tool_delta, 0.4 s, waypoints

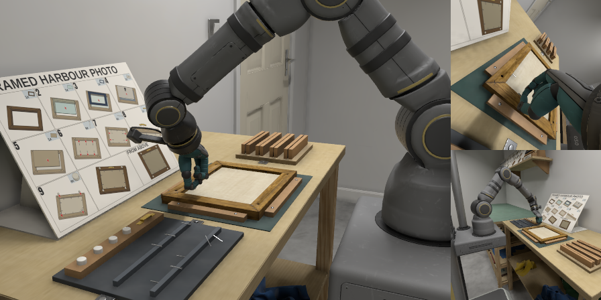R -61 314 825, 1 100 -2, 46 1 89, 0, tips 14 33 90, 16 43 91, 6 37 54. Base. Camera 352, 0 27 96, 100 0 0

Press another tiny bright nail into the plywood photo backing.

R524603502500500495500t501504498i501497498m500500500 B500500500
